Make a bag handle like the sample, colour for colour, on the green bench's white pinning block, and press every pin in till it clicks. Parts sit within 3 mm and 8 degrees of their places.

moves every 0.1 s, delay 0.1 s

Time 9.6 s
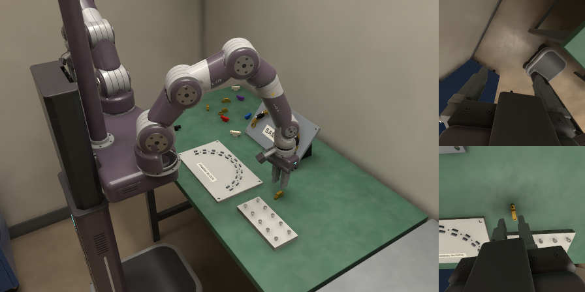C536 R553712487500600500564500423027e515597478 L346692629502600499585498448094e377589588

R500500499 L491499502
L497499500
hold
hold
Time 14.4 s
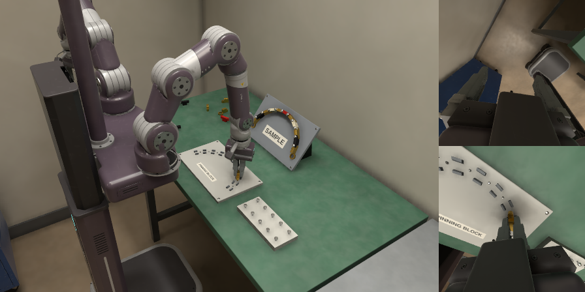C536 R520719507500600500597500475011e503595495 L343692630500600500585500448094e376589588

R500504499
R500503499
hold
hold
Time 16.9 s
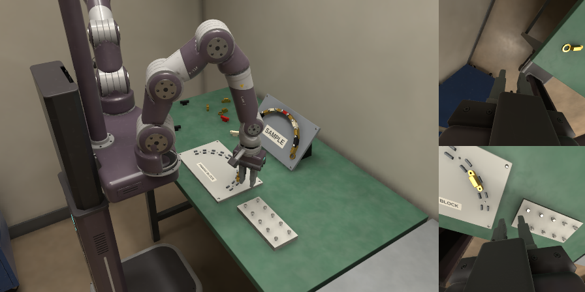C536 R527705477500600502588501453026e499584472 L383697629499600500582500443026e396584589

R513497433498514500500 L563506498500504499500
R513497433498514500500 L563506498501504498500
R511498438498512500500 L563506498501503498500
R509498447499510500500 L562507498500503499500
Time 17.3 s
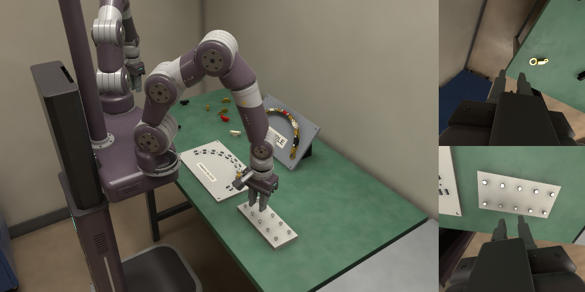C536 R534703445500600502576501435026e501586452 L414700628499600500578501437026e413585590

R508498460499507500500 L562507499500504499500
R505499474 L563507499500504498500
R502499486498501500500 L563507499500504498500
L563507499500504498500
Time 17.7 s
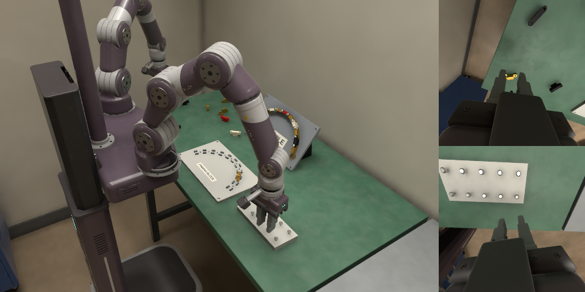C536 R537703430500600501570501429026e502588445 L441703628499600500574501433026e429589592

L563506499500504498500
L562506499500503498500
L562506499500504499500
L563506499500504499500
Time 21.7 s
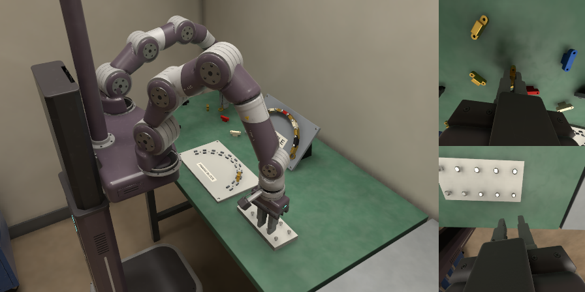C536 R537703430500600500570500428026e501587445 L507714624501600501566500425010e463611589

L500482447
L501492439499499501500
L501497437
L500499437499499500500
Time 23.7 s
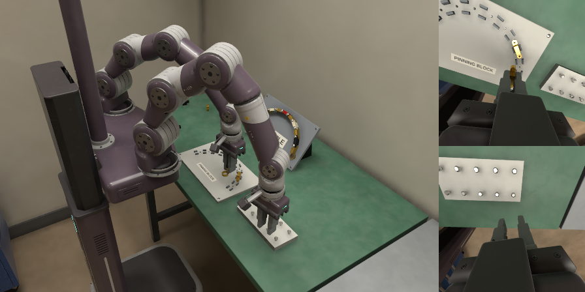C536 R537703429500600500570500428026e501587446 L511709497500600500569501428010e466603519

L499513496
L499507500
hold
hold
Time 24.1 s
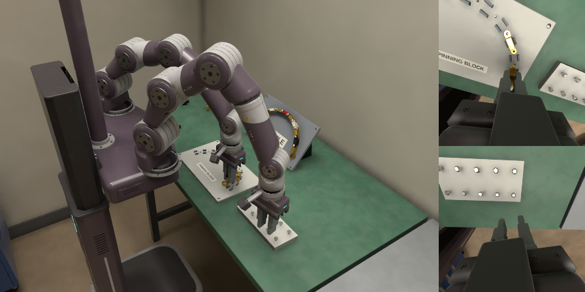C536 R537703430500600500570500428026e501587446 L511715494500600499569500428010e467607516

hold
L499500499
L499502498500499500500
L499503497
L499503496
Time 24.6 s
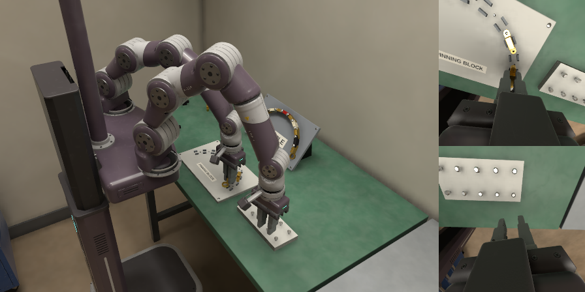C536 R537703429500600500570500428026e501587446 L511715493500600500570500428010e467608516

L499504497
L499504499500499499500
L499504499
L498504500
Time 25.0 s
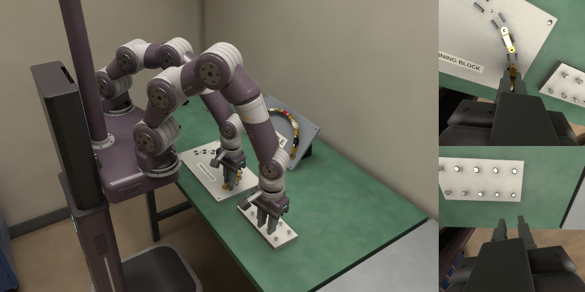C536 R537703429500600500570500428026e501587446 L511717492500600500570500429010e468610515

L499505500
L499505501
L499505501
L499504500
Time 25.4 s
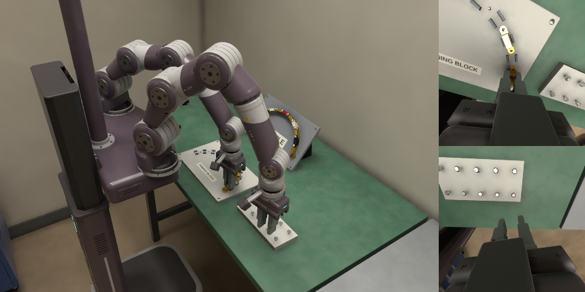C536 R537703429500600500570500428026e501587446 L511720491500600500570500429010e469611514

L499503500
hold
hold
L499499500
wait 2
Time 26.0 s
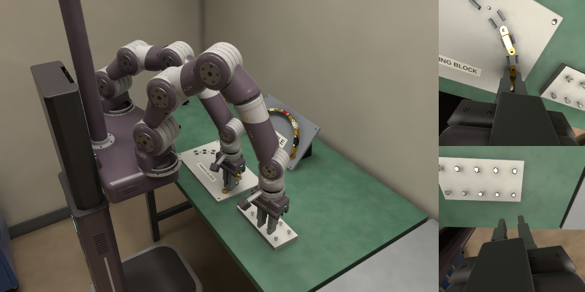C536 R537703429500600500570500428026e501587446 L511721492500600500570500429010e469612514

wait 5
L499499500500500500516
hold
hold
hold
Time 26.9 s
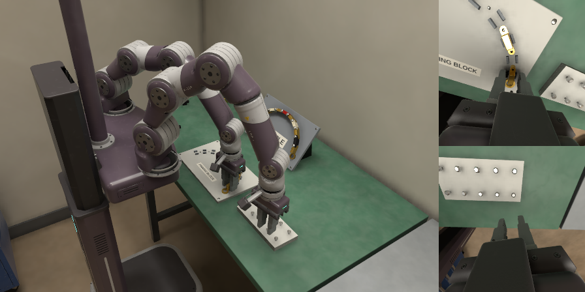C536 R537703429500600500570500428026e501587446 L511721491500600500570500429026e469612514

hold
L499493501
L499485501
L497479511500499500500
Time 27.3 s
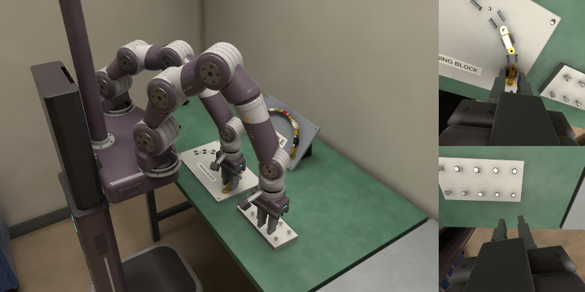C536 R537703429500600500570500428026e501587446 L511719492500600500570500429026e469611514

L494477526500498500500
L492482542500495500500
L490491556500491500500
L489497563500489501500
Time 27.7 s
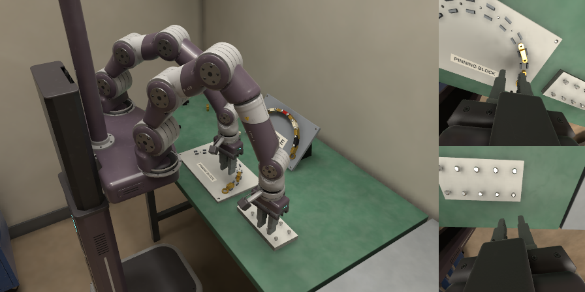C536 R537703429500600500570500428026e501587446 L508711508501600499576499435026e465600525

L489499564501488501500
L488500564501488501500
L488500564501488500500
L488500564501488500500
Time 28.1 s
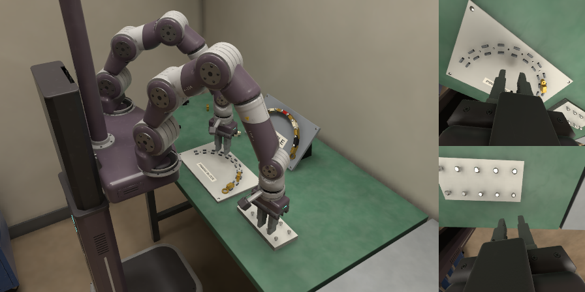C536 R537703429500600500570500428026e501587445 L504711536501600499586499449026e464596541

L488500564501489500500
L488500565501489500500
L488500565501488501500
L489499564501488501500
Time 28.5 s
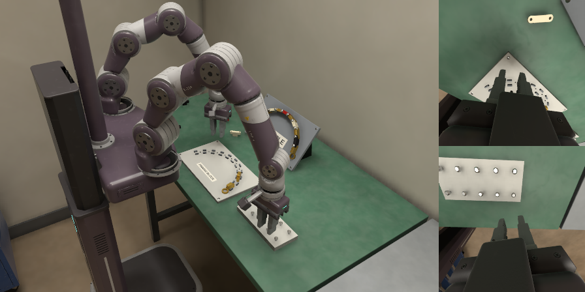C536 R537703429500600500570500428026e501587445 L500711561501600498593499463026e462595553

L489499564502488500500
L489500565502488500500
L488500565501488500500
L488499565501488500500
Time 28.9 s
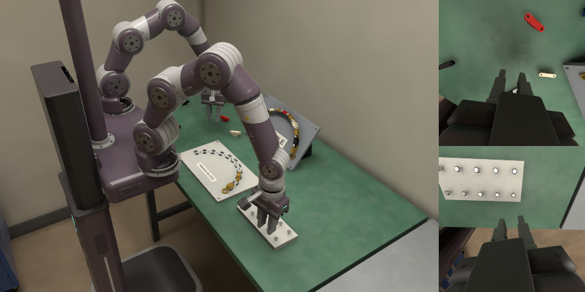C536 R537703429500600500570500428026e501587445 L494711592501600499598499482026e458597573

L488500564501488500500
L489500564502488501500
L489500563502489501500
L490503557501491500500
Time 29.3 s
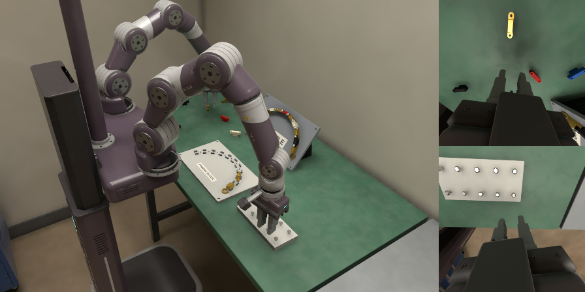C536 R537703430500600500570500428026e501587445 L490711616500600499600500498026e455600585

L491507547501494500500
L493510532501496500500
L496511516
L498508506
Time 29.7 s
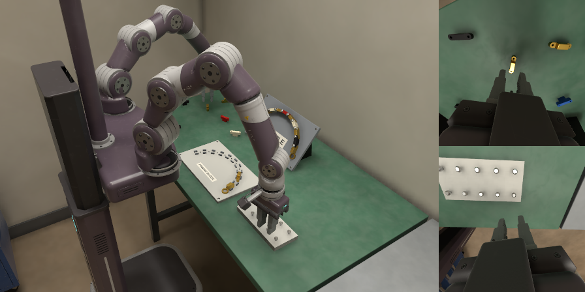C536 R537703430500600500570500428026e501587445 L487715634500600499600500506026e453609597

R499500499
hold
hold
L500510501501499500500
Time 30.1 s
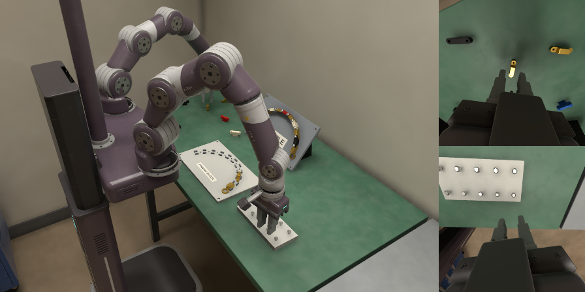C536 R537703429500600500570500428026e501587445 L487716634500600499600500506026e453610597

L500519501500498500500
L500519500
L500513500
L499506499
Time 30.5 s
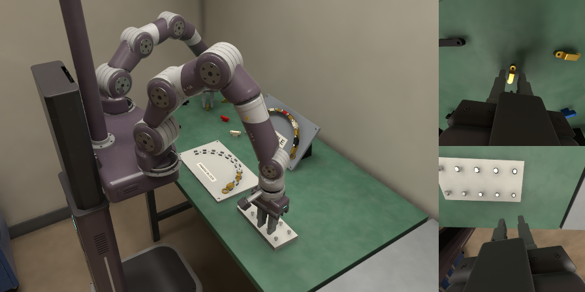C536 R537703430500600500570500428026e501587445 L488723634500600499600500508026e455615599

hold
hold
hold
L499500500500500500474
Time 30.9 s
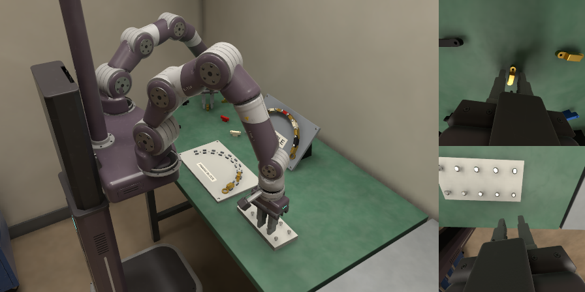C536 R537703429500600500570500428026e501587445 L487724634500600499600500508026e455616599

hold
hold
hold
L499498500
L499489500
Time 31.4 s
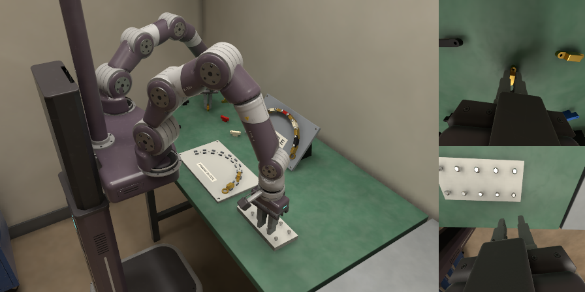C536 R537703430500600500570500428026e501587445 L487724634500600499600500508010e455616599

L499479498
L501469487500497500500
L505465473500493500500
L509474456500489500500
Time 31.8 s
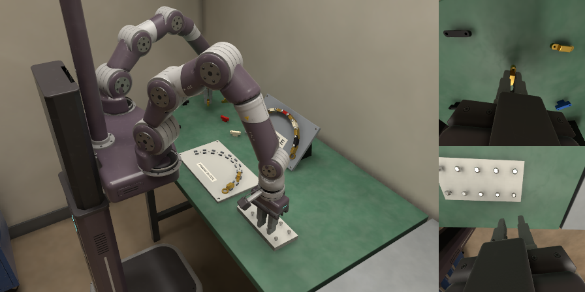C536 R537703430500600500570500428026e501587445 L489712628500600500599500513010e454605593

L512487442500487500500
L514495436500486500500
L515498435499485500500
L514499435499485500500
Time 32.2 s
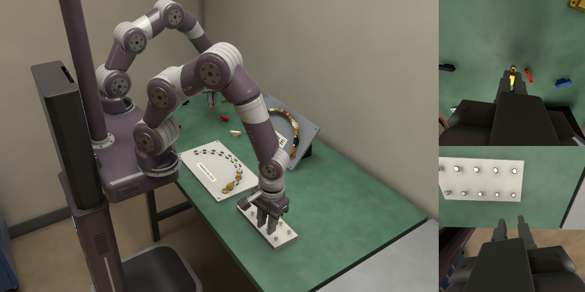C536 R537703429500600500570500428026e501587445 L494709606500600501595500531010e456599581

L513499435499485499500
L513500434499485499500
L514500435499485500500
L514499435498485500500
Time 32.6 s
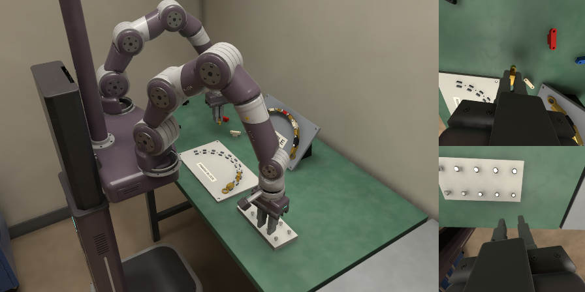C536 R537703429500600500570500428026e501587445 L502709574500600501584499554010e461595562

L513499435498485499500
L513501435499485499500
L512503439499486500500
L510510451499490500500
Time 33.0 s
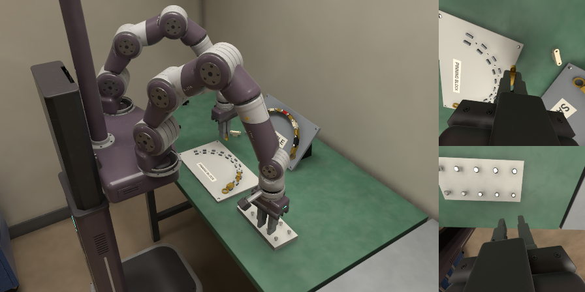C536 R537703429500600500570500428026e501587445 L508710546500600501570500571010e465597546

L507517466499495499500
L503518483499498499500
L500515495
L499508500
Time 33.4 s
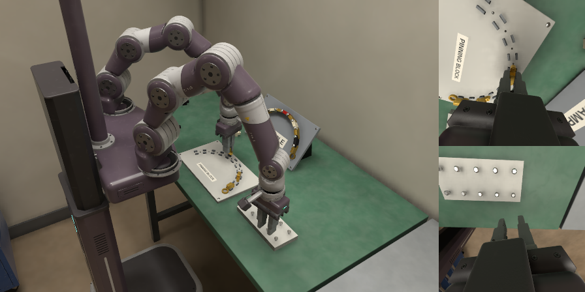C536 R537703429500600500570500428026e501587445 L510716537500600500567500574010e468602541

L499502500
hold
hold
hold
L500501501
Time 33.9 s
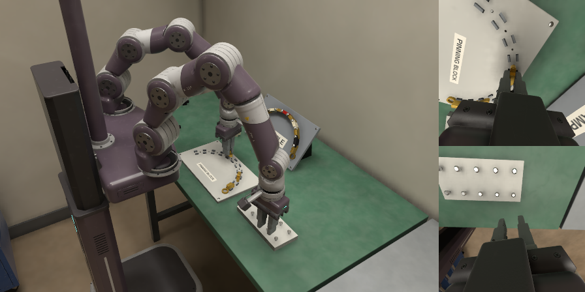C536 R537703429500600500570500428026e501587445 L510718537500600500567500574010e469603541

L500503501
L500504500
L499505500
L499504500
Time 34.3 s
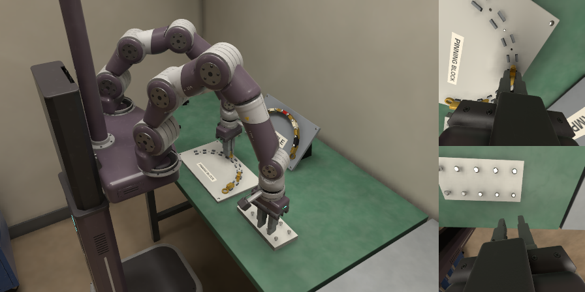C536 R537703429500600500570500428026e501587445 L511719537500600500567500574010e471605541

L499503500
L499502500
hold
hold
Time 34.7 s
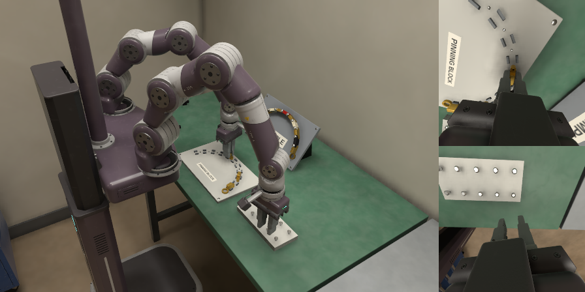C536 R537703429500600500570500428026e501587445 L511721537500600500567500574010e471606541

L499500501500500500516
hold
hold
hold
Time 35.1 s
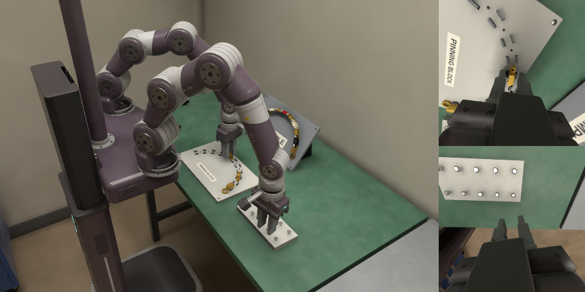C536 R537703429500600500570500428026e501587445 L511721537500600500567500574026e471606541

L498495500
L498487500
L493480505500503500500
L483477515500508500500
